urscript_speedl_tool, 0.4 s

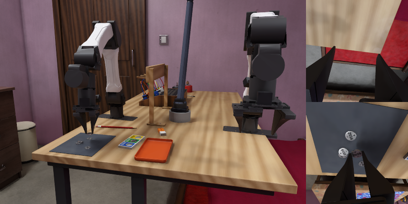R -223 264 778, 1 98 -21, 99 1 10, 19. L 270 193 580, 2 100 -1, 96 -2 -29, 75. Camera 304, 0 20 98, 100 0 0

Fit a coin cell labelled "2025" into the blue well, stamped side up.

speedl(in_tool([-0.097, 0.211, 0.011, -0.04, 0.26, -0.26]), a=5) # right
rq_move(197) # right
speedl(in_tool([0.000, 0.000, 0.000, 0.00, 0.00, 0.00]), a=5) # left
rq_move(0) # left
